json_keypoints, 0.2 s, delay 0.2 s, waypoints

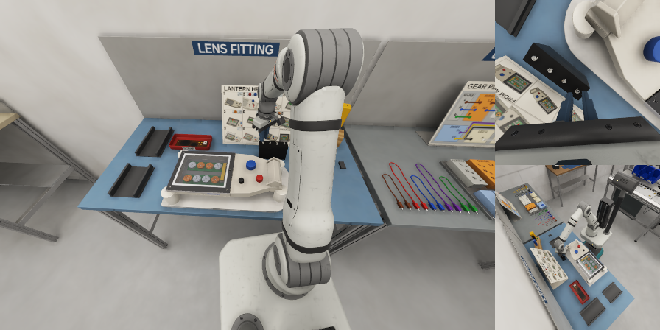R 576 -19 115, 1 0 -100, -56 83 0, 16. Base. Head -8 51. Camera -1 139 641, 62 -9 -78, -14 -99 0
{"arm": {"points": [575.1, -19.7, 234.7, 586.1, -34.4, 114.8, 566.2, -4.6, 114.6]}, "base": [0.0, 0.0, 0.000], "head": [-0.141, 0.890]}

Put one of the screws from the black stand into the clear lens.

{"arm": {"points": [574.4, -19.3, 211.6, 586.4, -34.3, 91.8, 566.2, -4.7, 91.4]}, "base": [0.5, 0.1, 0.000]}
